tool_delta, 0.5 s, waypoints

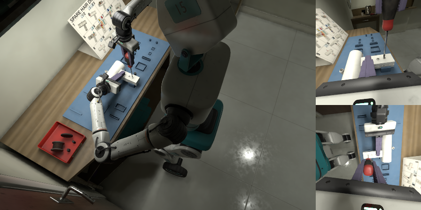R -148 862 673, -1 100 0, -75 0 66, 29. L -207 1006 694, 40 45 80, 89 0 -45, 0. Base. Camera 1091, 0 90 44, 100 0 0

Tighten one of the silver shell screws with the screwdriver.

R499499501500501365471 L497500501500499500501 B500500500
